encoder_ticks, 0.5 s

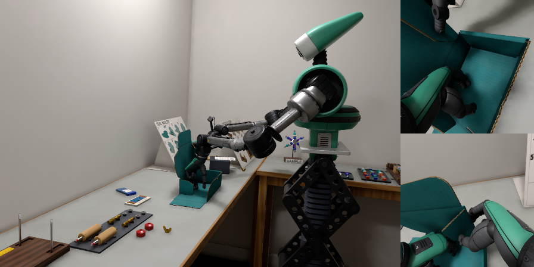R joints 43 39 -60 89 53 -31 74, 556 -40 931, 2 79 -61, 97 -17 -18, 21, tips 15 23 124, 23 57 125, 6 61 124, -10 40 62, -21 40 56. L joints 45 24 -62 79 45 -67 12, 488 66 826, -25 17 -95, -79 54 30, 43, tips 14 -19 124, 24 -77 125, 6 -76 125, -10 -40 66, -21 -39 59. Torso joints 355. Base. Camera 128 1681 1292, 22 -97 -14, -97 -23 5
2534,2489,1364,3060,2656,1696,2896,21,15,23,124,23,57,125,6,61,124,-10,40,62,-21,40,56,2563,2326,1338,2945,2554,1290,2185,43,14,-19,124,24,-77,125,6,-76,125,-10,-40,66,-21,-39,59,355,0,0,2048

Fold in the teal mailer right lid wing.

2537,2484,1363,3054,2656,1694,2895,0,16,33,123,22,50,124,6,55,123,-10,41,58,-21,42,52,2557,2320,1326,2918,2557,1285,2173,42,15,-18,124,24,-76,127,7,-76,126,-10,-40,66,-21,-39,59,355,0,0,2048
